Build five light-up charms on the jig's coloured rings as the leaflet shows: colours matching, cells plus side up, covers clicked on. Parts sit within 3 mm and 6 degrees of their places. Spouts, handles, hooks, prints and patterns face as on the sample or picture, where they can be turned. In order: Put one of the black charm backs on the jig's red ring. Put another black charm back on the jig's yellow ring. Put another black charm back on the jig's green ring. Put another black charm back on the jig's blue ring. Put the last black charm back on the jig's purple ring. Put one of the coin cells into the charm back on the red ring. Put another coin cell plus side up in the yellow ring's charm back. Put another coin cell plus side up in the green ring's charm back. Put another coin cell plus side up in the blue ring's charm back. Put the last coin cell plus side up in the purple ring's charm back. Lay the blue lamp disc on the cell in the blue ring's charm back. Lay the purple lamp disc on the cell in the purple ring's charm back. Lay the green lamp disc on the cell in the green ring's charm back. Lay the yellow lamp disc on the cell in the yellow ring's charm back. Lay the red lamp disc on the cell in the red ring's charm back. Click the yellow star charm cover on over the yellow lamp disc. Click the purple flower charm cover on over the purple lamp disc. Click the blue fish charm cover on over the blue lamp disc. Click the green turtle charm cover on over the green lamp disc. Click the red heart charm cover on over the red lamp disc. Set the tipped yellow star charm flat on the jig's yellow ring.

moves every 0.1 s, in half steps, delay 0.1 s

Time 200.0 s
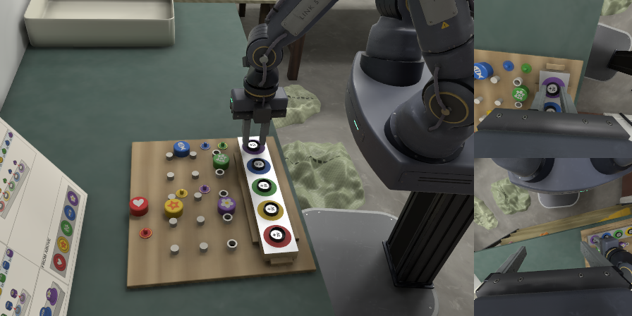C542 R548596491500600500499500400110e602525546 L520659436501600500599500517027e563535432

L490468501501506503500
L473486503501516503500
L452504507500528500489
L434514510498538499500
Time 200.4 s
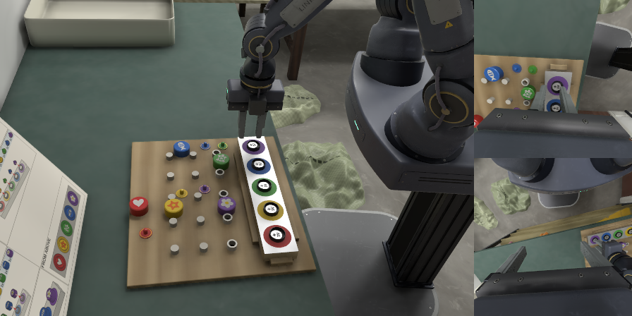C542 R548596491500600500499500400110e602525546 L516654436499600500600501509027e565533430

L424516511500544500500
L423516513500546500500
L429514510500542500500
L444512509502534501500
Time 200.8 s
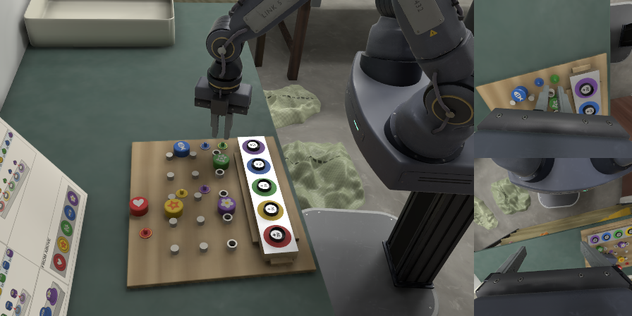C542 R548596491500600500499500400110e602525546 L500658439500600500597500477016e555541430

L465506505502522501500
L485502503
hold
hold
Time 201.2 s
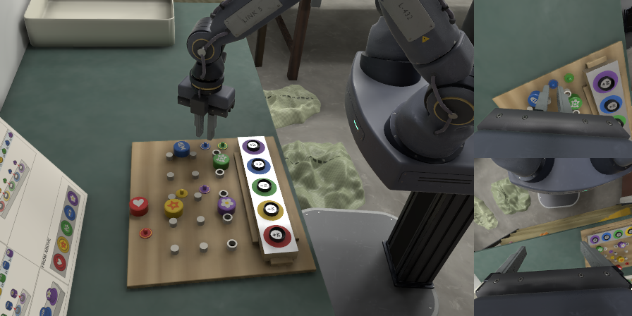C542 R548596491500600500499500400110e602525546 L493659440500600500593500464016e549547429

L503498499
hold
L503502499
L503518499
L503532499
L500530500
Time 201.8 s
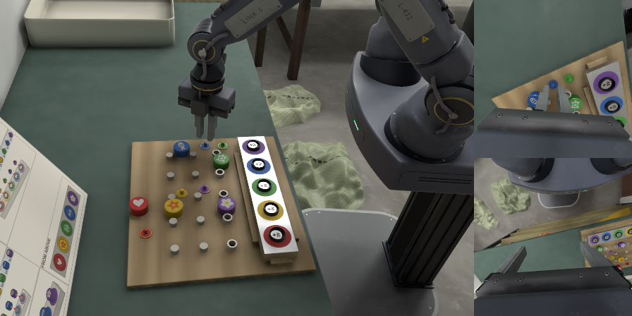C542 R548596491500600500499500400110e602525546 L493661440500600500593500464016e548547429

L500518500
hold
hold
L503498499
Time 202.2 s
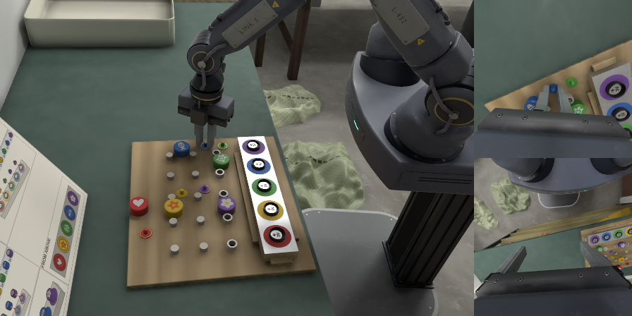C542 R548596491500600500499500400110e602525546 L493666440500600500593500464016e546550430

L503498499500500500491
hold
hold
hold
hold
